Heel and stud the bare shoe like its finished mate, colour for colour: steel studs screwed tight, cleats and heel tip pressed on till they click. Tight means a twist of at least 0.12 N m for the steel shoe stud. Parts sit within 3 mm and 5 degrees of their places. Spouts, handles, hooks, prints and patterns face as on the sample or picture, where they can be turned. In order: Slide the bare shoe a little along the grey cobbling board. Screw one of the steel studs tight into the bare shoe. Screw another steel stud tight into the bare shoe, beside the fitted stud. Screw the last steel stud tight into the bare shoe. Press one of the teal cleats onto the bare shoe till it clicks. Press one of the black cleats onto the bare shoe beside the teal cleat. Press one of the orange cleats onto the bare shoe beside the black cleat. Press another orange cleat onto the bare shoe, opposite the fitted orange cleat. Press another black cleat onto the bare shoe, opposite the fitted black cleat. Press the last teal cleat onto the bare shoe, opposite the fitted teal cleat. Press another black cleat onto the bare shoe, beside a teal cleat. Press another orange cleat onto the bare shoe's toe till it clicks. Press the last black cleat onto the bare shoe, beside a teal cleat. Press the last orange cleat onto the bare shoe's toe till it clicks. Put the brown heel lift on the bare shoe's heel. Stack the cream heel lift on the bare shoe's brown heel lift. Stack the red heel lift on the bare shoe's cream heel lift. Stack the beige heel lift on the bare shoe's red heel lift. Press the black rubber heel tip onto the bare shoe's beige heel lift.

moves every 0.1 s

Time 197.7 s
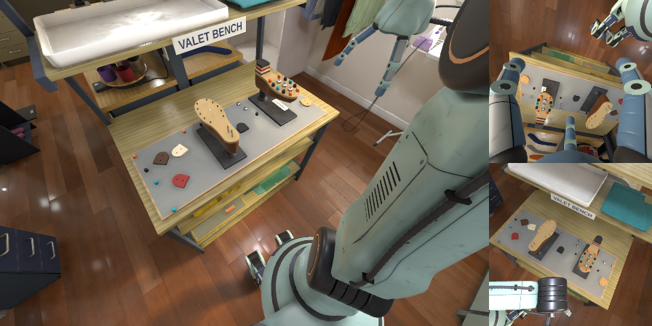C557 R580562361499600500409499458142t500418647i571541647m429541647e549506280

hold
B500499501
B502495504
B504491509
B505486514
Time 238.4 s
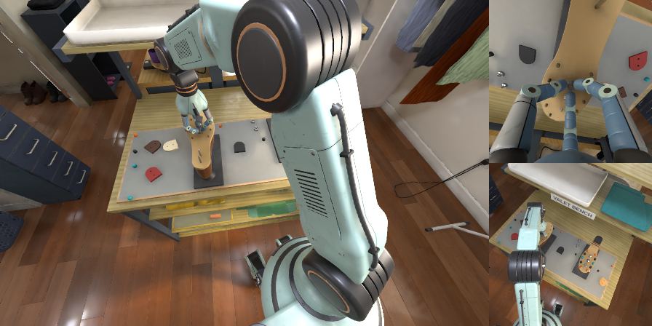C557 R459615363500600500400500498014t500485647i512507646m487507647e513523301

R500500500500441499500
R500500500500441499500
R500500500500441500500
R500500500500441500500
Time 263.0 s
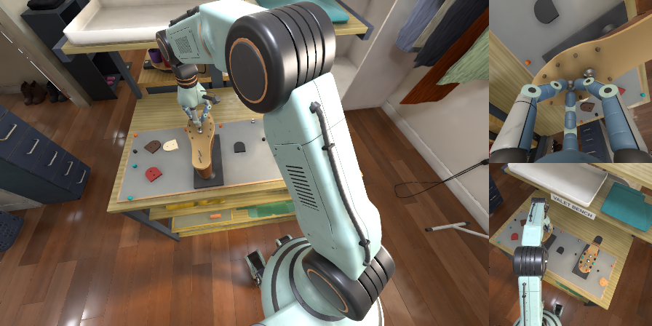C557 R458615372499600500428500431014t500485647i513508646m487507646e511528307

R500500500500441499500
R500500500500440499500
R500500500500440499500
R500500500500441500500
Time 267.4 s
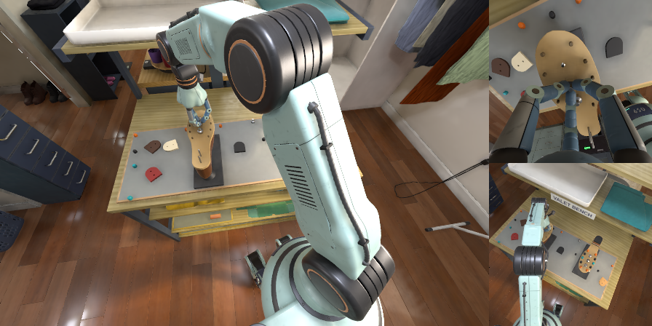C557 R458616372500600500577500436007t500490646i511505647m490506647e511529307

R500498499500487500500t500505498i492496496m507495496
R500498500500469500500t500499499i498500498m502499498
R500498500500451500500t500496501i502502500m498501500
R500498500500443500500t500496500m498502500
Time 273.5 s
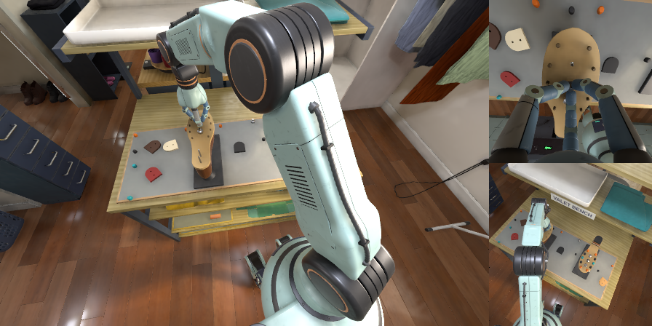C557 R458616372500600500592500461007t500489646i511505647m490507647e511529307

R500500500500534501500
R500500500500512501500
hold
hold
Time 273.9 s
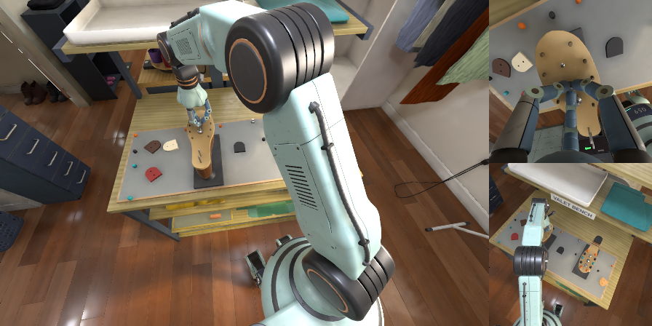C557 R458616372500600500576500435007t500489646i511505647m490507647e511528307

R500499500500495500500m510493494
R500498500500487500500t500504497i491496495m507495495
R500498500500470500500t500499499i498500498m501498498
R500498500500454500500t500496501i502502500m498501500
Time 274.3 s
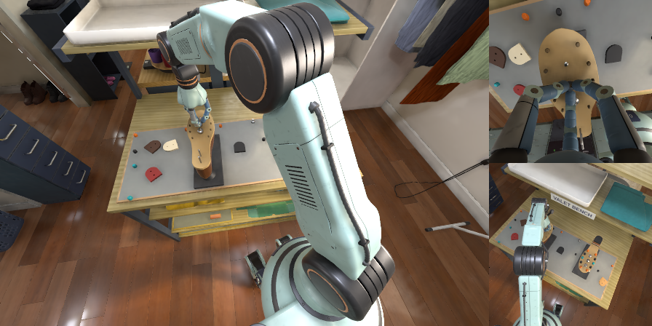C557 R458616372500600500589500454007t500489646i510506647m489506647e511528307

R500498499500447500500t500496501i503502500m498502500
R500500499500444499500i504502501
R500501500500445499500i502501500
R500500501500444500500
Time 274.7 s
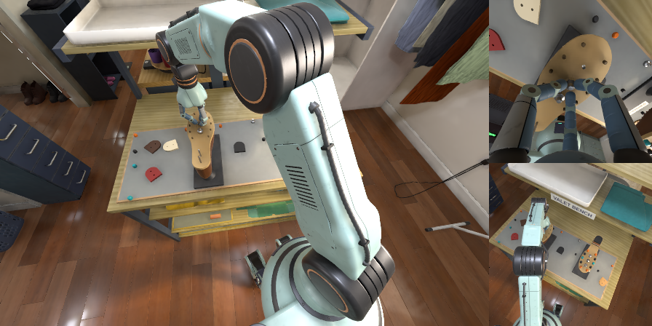C557 R458616372500600500594500534014t500485647i513508647m487507647e511528307

R500500500500445500500
R500500500500446500500
R500500500500445500500
R500500500500445500500
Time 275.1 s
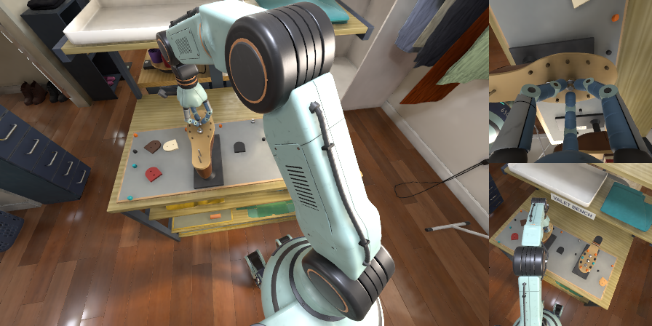C557 R458616372500600500538500593014t500485647i513508647m487508647e511528307

R500500500500444499500
R500500500500444499500
R500500500500445499500
R500500500500449500500
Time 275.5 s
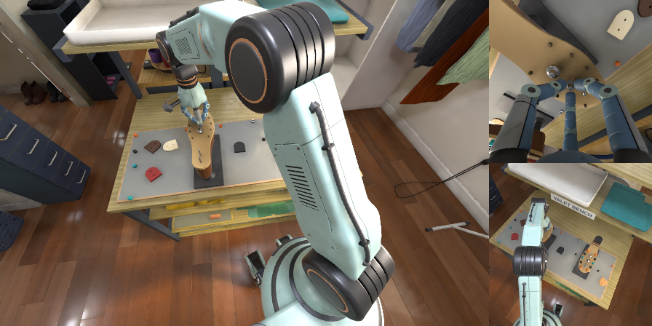C557 R458616372500600500456500590014t500485647i513508647m487508647e511528307

R500500500500468500500
R500500500500488500500
hold
hold
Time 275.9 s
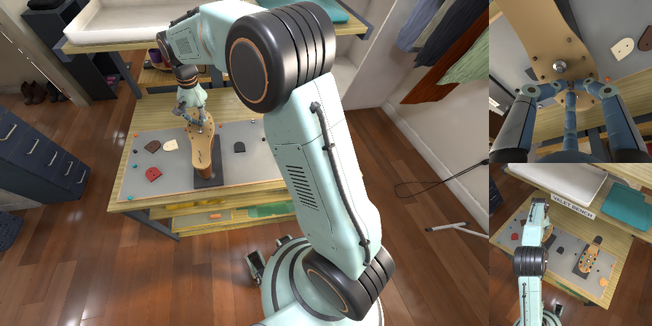C557 R458615372500600500433499574014t500485647i513508647m487508647e511528307

R500502500500501500500t500505500i496497500m504497500
R500503500500503500500
R500502500500506500500t500505500i496497500m505497500
R500501500500511500500t500500499i495497500m501500500
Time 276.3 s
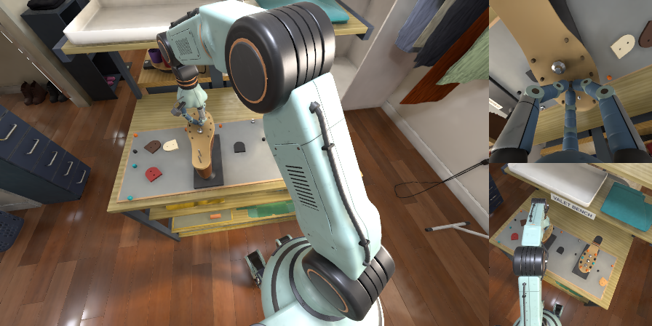C557 R458616372499600501438499578008t500488647i511506647m489506648e511528307

R500501500500528500500t500502499i498499499m502499499
R500502500499546500500t500505497i493498496m506496496
R501502500499554500500t500508497i490497494m511493494
R500501500500556500500t500509496i488496493m511490492
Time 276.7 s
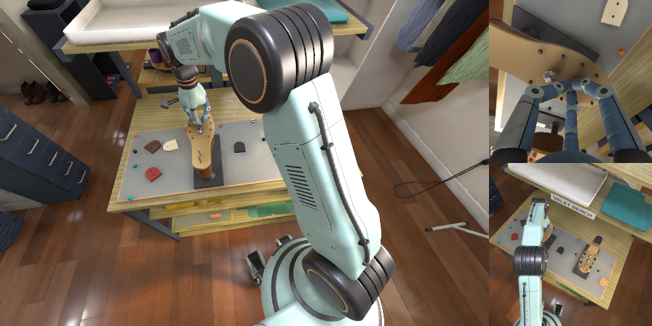C557 R458616372500600500500500600007t500489646i511504647m490508647e511529307

R500501500500556500500i488495493m511491493
R500501500500556501500
R500501500500555501500
R500501500500555500500
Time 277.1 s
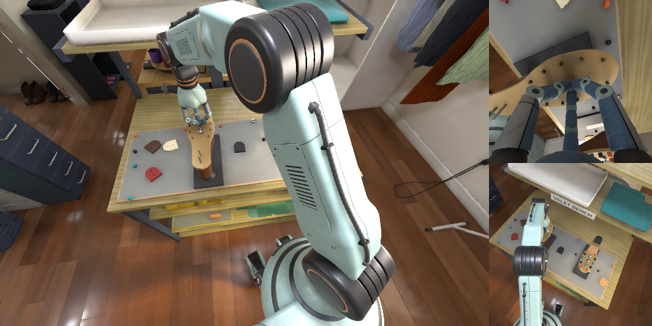C557 R458616372500600500575500566007t500490646i511504647m490508647e511529307

R500501500500555500500
R500501500500555501500
R500501500500555501500
R500501500500555500500
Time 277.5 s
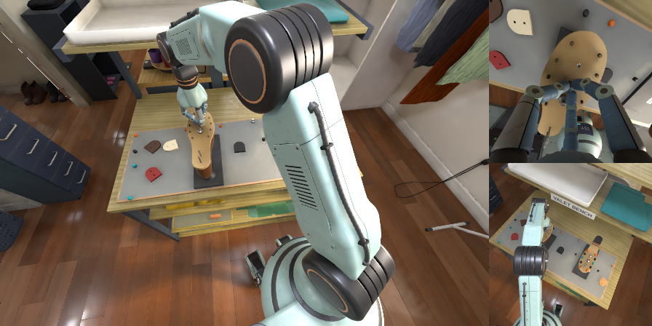C557 R458616372500600500599500489007t500490646i511504647m490508647e511529307

R500501500500556500500
R500501500501552501500
R500501500501532500500
R500501500500511500500
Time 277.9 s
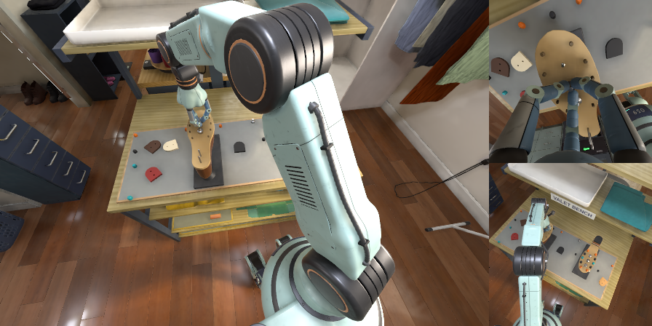C557 R458616372500600500576500435008t500490646i513501647m492510647e511529307

Rt500507496i487498494m508490494
Rt500508496m509489493
R500500500500499500500i487497494m510491494
R500499500500496500500t500503498i492499496m505493496
R500498500500490500500t500495499i500504498m496498498
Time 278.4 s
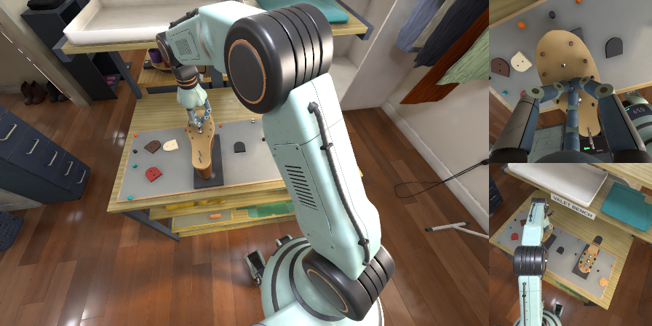C557 R458616372500600500577500436008t500489646i513502647m492510647e511529307

R500498500500475500500t500489501i506508500m490502500
R500498500500460500500t500489501i507508500m489503500
R500500500500453500500t500493501i506506501m492503501
R500500500500452500500
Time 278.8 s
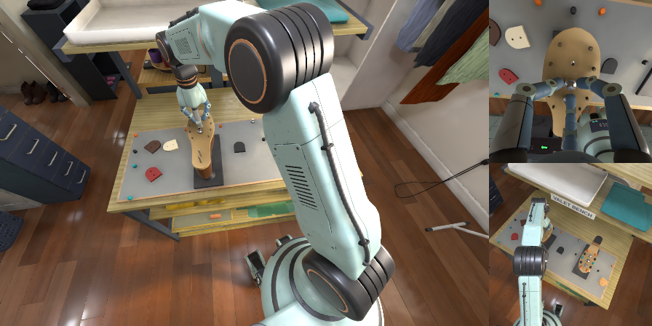C557 R458616372500600500599500484026t500478647i518510646m482511646e511528307

R500500500500452500500
R500500500500452500500
R500500500500452500500
R500500500500452499500
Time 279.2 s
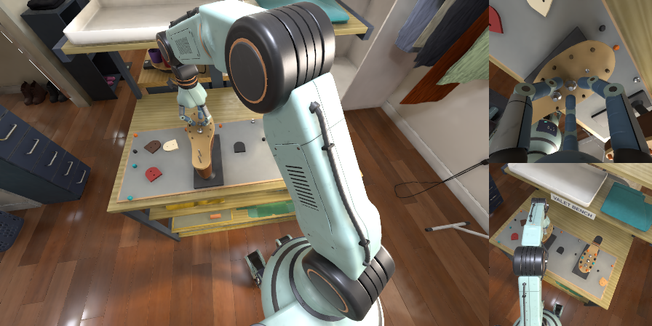C557 R458616372500600500584500554028t500478647i519511646m481511646e511528307

R500500500500452499500
R500501500500455500500
R500504500500472500500
R500507500
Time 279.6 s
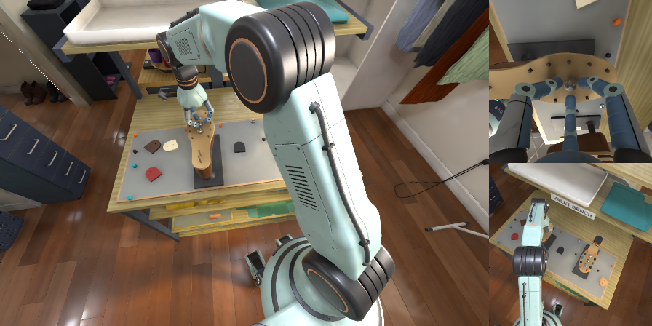C557 R458616372500600501539500592028t500478647i519511646m481511646e511528307

R500506500
R500503500500500500500
hold
hold
Rt500506500i496498500m504497500
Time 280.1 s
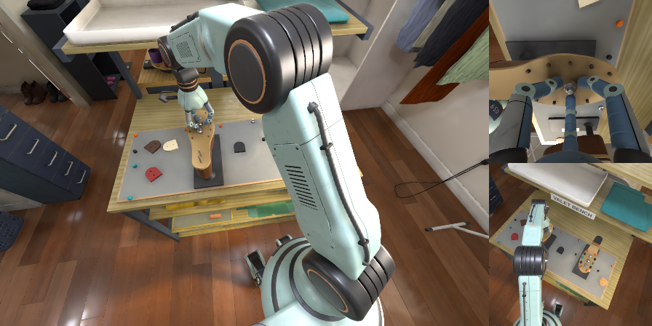C557 R458618372500600501538500593028t500478647i519511646m481511646e511529307

R500501500500501500500
R500503500500502500500t500506500i496498500m504497500
R500503500500504500500i496497500m504498500
R500504500500511500500t500500499i496497500m501500500
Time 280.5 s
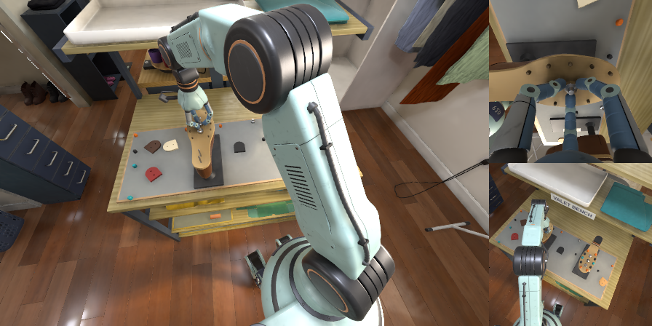C557 R458618372500600500541500591018t500484647i515509647m485509647e510529308

R500504501500518500500t500505498i494496497m506496497
R500504501500522500500t500510495i488495493m511493493
R500503500499523500500t500514493i483494490m516490490
R500503500500523500500t500513494m515489491
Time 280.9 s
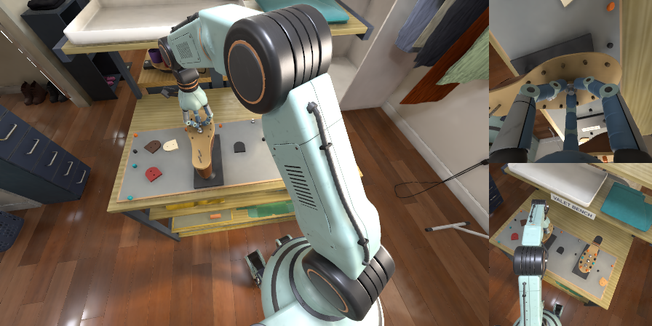C557 R458618372500600500566500575015t500485646i515506646m487510646e510529308

R500502500500523500500m513488492
R500502500500523500500t500511495i482497492m512487492
R500502501500523500500i481498492m511485492
R500502501500517500500i481500492m510484492
